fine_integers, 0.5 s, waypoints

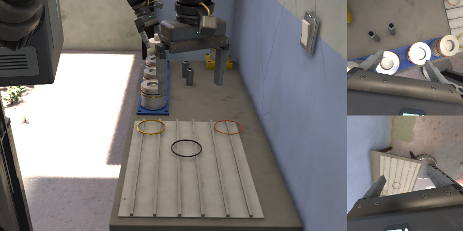R 416 -403 409, 0 0 -100, -97 -26 0, 110. L 478 539 195, 36 -30 -88, -61 -79 2, 110. Base. Camera 257 -1056 700, 17 86 -47, 98 -18 2
41626,-40301,40891,24941,-19078,23,11000,47816,53941,19542,27417,-9209,6740,11000,0,0,0

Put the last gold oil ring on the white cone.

41655,-40291,40879,24944,-19079,22,11000,44117,34008,15492,24171,-13541,6663,11000,-6,0,4
